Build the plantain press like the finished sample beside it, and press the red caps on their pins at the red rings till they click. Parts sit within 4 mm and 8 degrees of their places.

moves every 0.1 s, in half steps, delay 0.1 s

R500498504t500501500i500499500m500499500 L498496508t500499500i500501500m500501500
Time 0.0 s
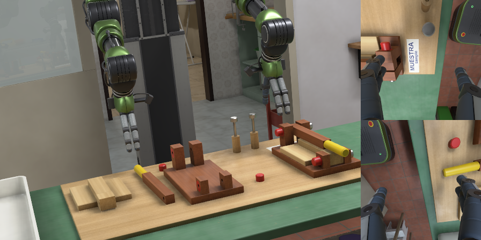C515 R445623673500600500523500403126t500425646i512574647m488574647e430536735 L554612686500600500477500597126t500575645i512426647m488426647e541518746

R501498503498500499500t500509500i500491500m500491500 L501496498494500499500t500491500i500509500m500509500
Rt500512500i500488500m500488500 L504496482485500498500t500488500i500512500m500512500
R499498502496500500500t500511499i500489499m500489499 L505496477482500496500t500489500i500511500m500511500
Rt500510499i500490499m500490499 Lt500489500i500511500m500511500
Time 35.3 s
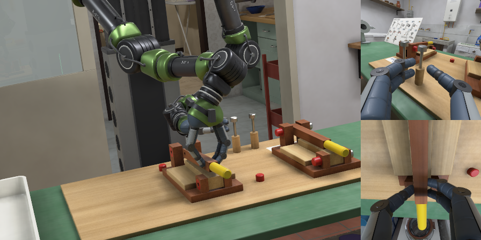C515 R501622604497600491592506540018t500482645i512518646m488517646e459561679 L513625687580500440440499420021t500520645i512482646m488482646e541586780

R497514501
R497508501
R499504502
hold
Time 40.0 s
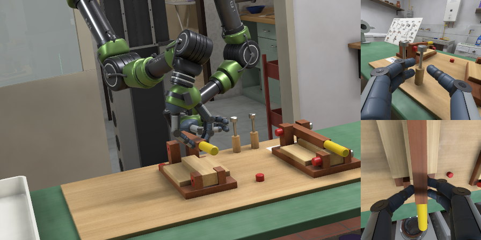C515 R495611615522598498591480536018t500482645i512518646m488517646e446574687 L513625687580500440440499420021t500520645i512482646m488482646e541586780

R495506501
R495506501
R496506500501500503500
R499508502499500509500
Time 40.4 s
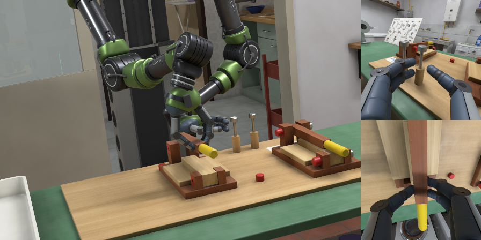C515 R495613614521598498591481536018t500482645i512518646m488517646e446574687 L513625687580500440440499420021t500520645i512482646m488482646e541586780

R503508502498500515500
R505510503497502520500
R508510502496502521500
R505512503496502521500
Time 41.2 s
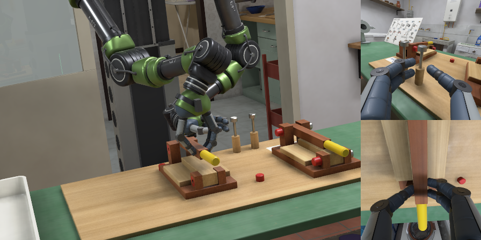C515 R496617615502600496594499535018t500482645i512518646m488517646e452570686 L513625687580500440440499420021t500520645i512482646m488482646e541586780

R498512508501500505500
R497512510503500502500
R497512510
R495512509504500500500
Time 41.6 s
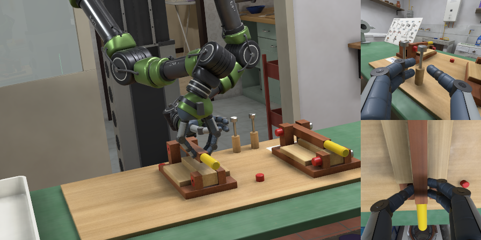C515 R496619616500600497594501535018t500482645i512518646m488517646e453570686 L513625687580500440440499420021t500520645i512482646m488482646e541586780

R495512509504500500500
R494510510
R495510511503500502500
R494510513503500502500
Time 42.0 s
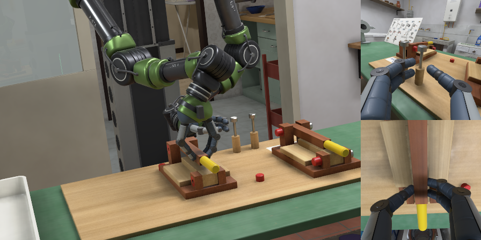C515 R495621617500600499594500535018t500482645i512518646m488517646e452571686 L513625687580500440440499420021t500520645i512482646m488482646e541586780

R494510513503500502500
R494508513504500500500
R495508511
R497508510
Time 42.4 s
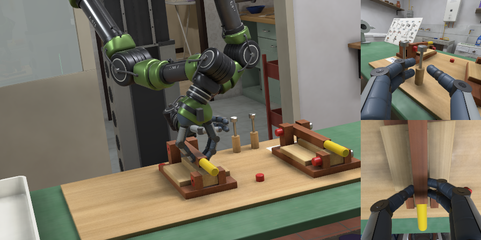C515 R495623619499600501594500535018t500482645i512518646m488517646e452571687 L513625687580500440440499420021t500520645i512482646m488482646e541586780

R497508505502500501500t500521491m500483493
R498508503
hold
hold
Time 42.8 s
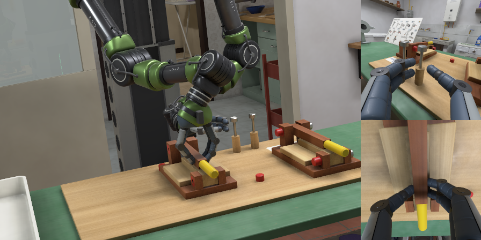C515 R495624620499600502594501535018t500482645i512518646m488516646e452571687 L513625687580500440440499420021t500520645i512482646m488482646e541586780

hold
Rt500516494i500485495m500487495
Rt500506498i500495498m500495498
Rt500499500i500501500m500501500
Rt500498500i500502500m500502500
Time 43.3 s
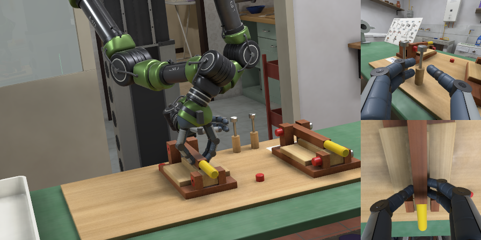C515 R495624619499600502594501535020t500480645i512518646m488517646e452571687 L513625687580500440440499420021t500520645i512482646m488482646e540586780

R497502501t500497500i500503500m500503500
Rt500497500i500504500m500504500
Rt500495500i500505500m500506500
hold
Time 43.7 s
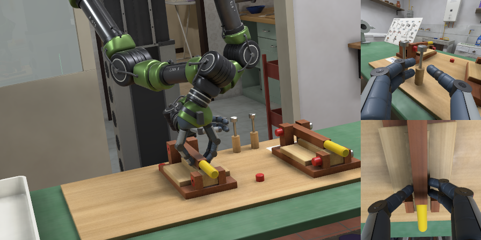C515 R495625619499600502594501535029t500476645i512523646m488522646e452571687 L513625687580500440440499420021t500520645i512482646m488482646e541586780

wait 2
Ri500501500
hold
R499496502499500497500m500501500
R498482503495502492500
R498466503490502485500
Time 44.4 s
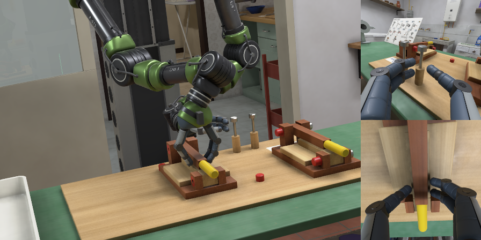C515 R495624619499600502594500535034t500474645i512525646m488525646e452572687 L513625687580500440440499420021t500520645i512482646m488482646e541586780

R500454504485506475500
R501452505483512466500m500501500
R507460507483520462500t500506498i500496499m500496499
R510470506486526458500t500501500i500499500m500498500
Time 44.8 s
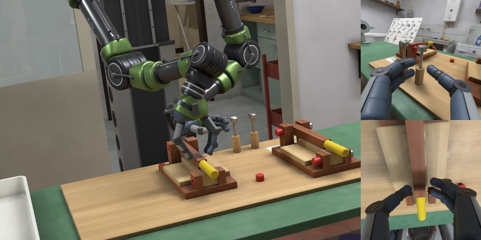C515 R495618620512599494594490531034t500474645i512525646m488526646e446576691 L513625687580500440440499420021t500520645i512482646m488482646e541586780

R515480507490530459500t500508498i500494499m500495499
R516486505494532459500t500498501i500501501m500500501
R515490507501534461500i500501501m500501501
R515492507502536462500
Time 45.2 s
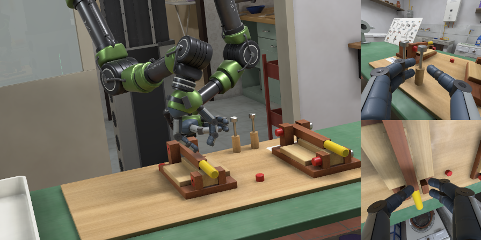C515 R498615620532594485594471517028t500478645i512522646m488523646e441580695 L513625687580500440440499420021t500520645i512482646m488482646e541586780

R515494507507538462500
R516494505508538463500
R516496505511540467500
R517496506513540468500
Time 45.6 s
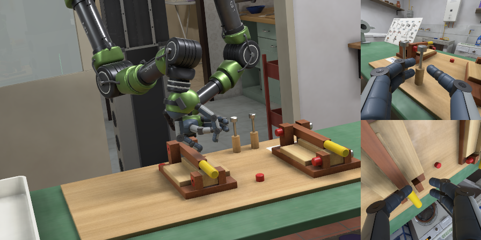C515 R501614621547586480588452497031t500475645i512524647m488524647e438581696 L513625687580500440440499420021t500520645i512482646m488482646e541586780

R517496506514540469500
R517496506516540470500
R517498506519540472500
R517498506521540473500
